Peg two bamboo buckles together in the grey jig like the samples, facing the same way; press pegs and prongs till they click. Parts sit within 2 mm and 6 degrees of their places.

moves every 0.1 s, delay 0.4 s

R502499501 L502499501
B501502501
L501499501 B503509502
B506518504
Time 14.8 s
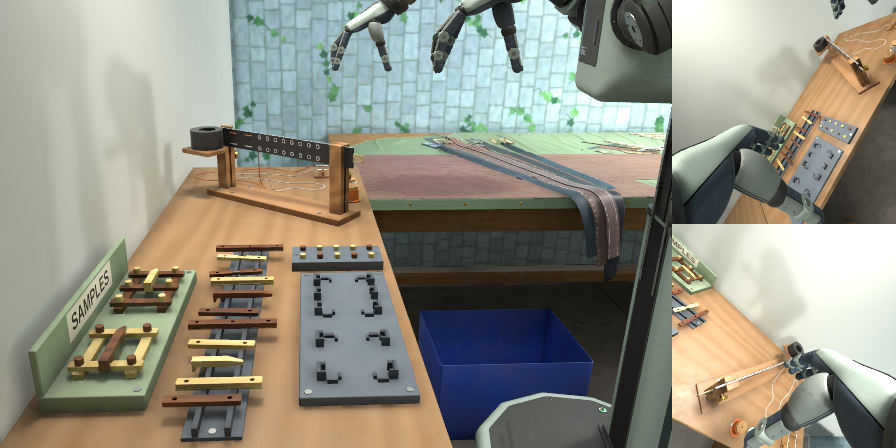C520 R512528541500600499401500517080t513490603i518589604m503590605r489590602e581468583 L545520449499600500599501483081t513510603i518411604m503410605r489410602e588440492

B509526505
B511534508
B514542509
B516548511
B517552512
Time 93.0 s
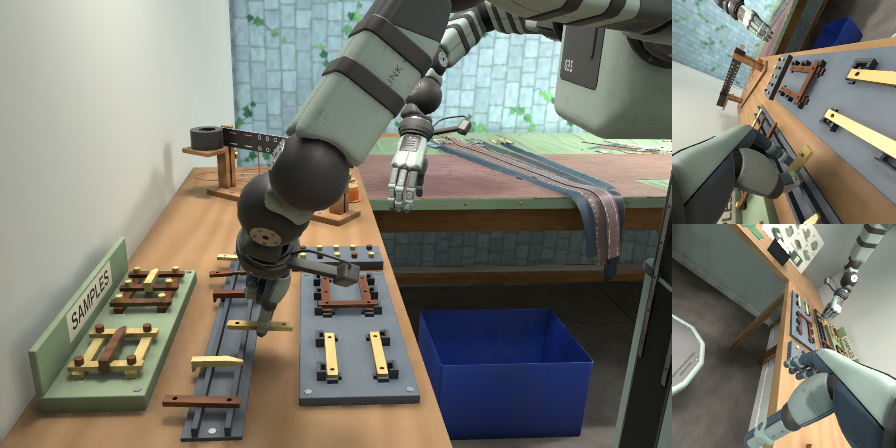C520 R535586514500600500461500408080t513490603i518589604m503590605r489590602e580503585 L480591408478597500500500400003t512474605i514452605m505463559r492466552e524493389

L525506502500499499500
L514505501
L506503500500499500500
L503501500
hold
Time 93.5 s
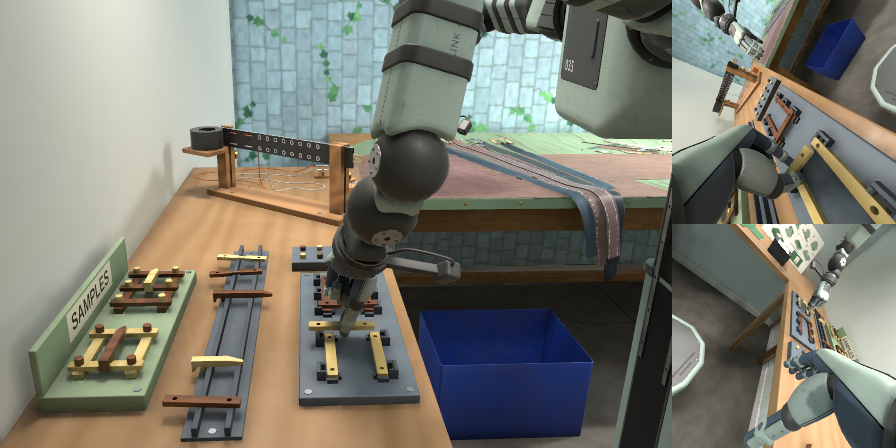C520 R535586514500600500461500408080t513490603i518589604m503590605r489590602e580503585 L502593410478598498506500400003t512474605i514452605m505463559r492466552e525483394

hold
hold
hold
hold
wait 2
L500499501500498501500
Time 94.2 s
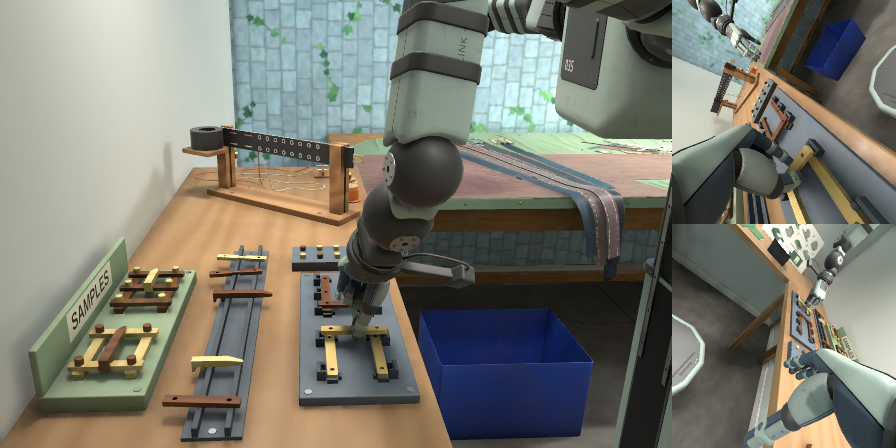C520 R535586514500600500461500408080t513490603i518589604m503590605r489590602e580503585 L505594410478598498507500400003t512474605i514452605m505463559r492466552e525484394

L500499501500496502500
L500500501500496502500
L501501501
L501502500
L501503499
L501503499
L501503500
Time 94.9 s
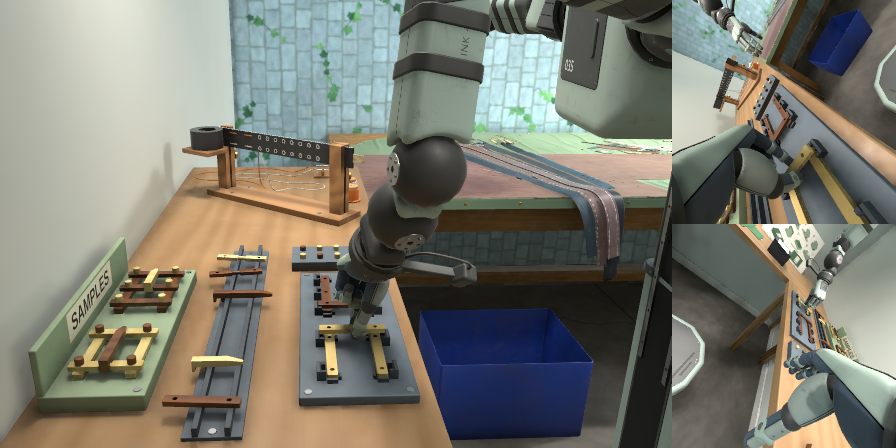C520 R535586514500600500461500408080t513490603i518589604m503590605r489590602e580503585 L504594411476597497512500401003t512474605i514452605m505463559r492466552e525484394

L501502500
hold
hold
L501500499501500499500
L501500499501500497500
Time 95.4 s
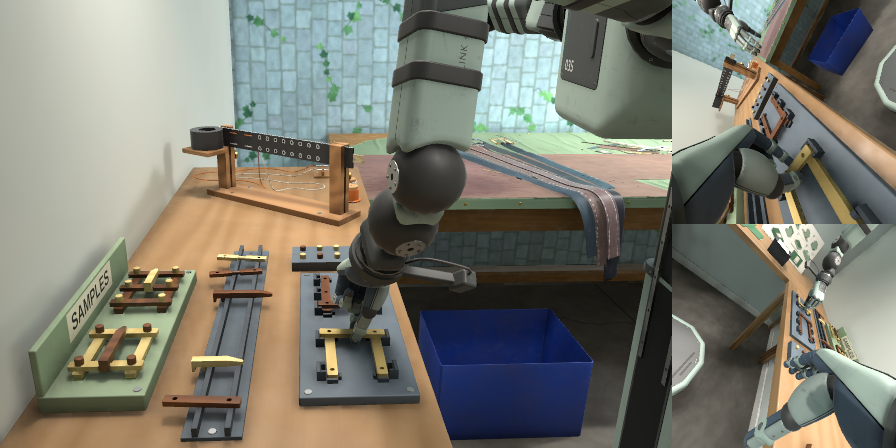C520 R535586514500600500461500408080t513490603i518589604m503590605r489590602e580503585 L504596411476597497512500401003t512474605i514452605m505463559r492466552e525485393

L501500500501500496500
hold
L501500500
hold
hold
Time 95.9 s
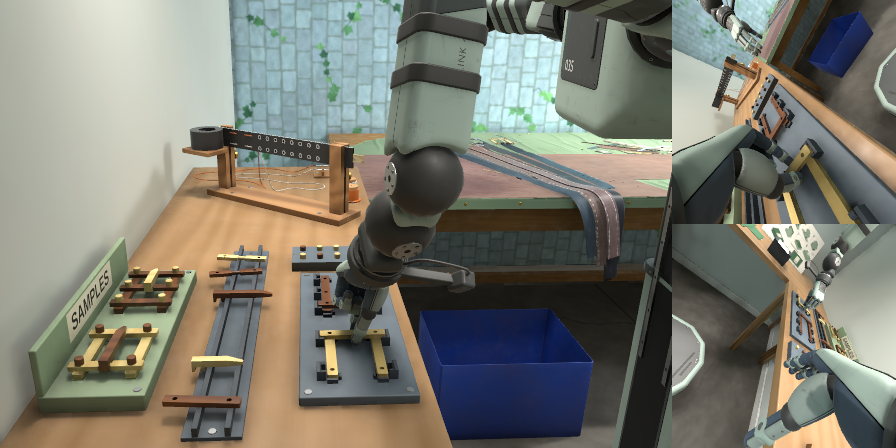C520 R535586514500600500461500408080t513490603i518589604m503590605r489590602e580503585 L504596411479598498512500401003t512473605i514452605m505463559r492466552e525486393

hold
Lt500498499i500502499
L500500499500500498500t500501500i500501500
Li500499500
Lt500501500i500499500
Lt500501500i500499500
Lt500501500i500498500
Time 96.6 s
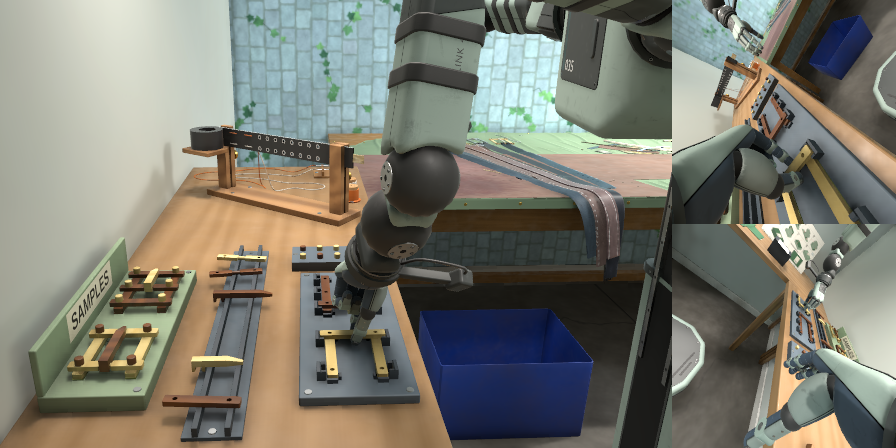C520 R535586514500600500461500408080t513490603i518589604m503590605r489590602e580503585 L504596411480598498512500401003t512474605i514452605m505463559r492466552e525486393

Lt500505500i499495500
L501498500t500506500i499491500m500500502r500500502
L501496500r500500503
L501493499t501501500
L500490501m500500502
L497489504r500500501
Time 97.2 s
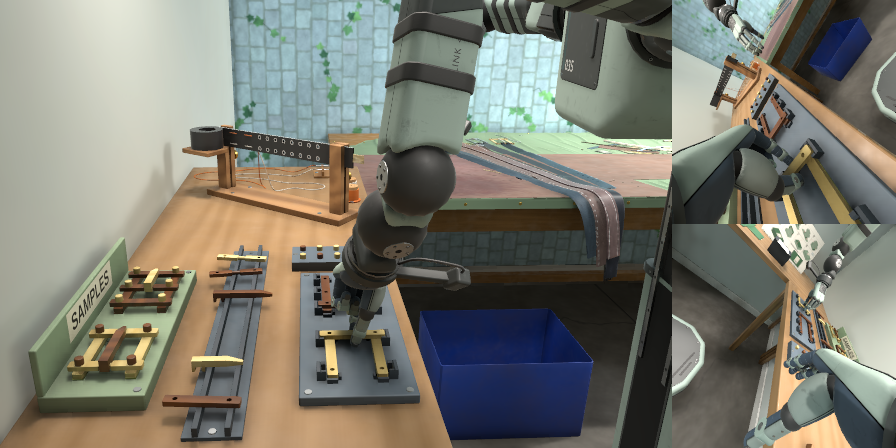C520 R535586514500600500461500408080t513490603i518589604m503590605r489590602e580503585 L504596411482598498512500401007t512476605i514450605m505463559r492466552e525486393

L490490512
L481493523
L472496532500499501500
L468498538
L466499540500499501500
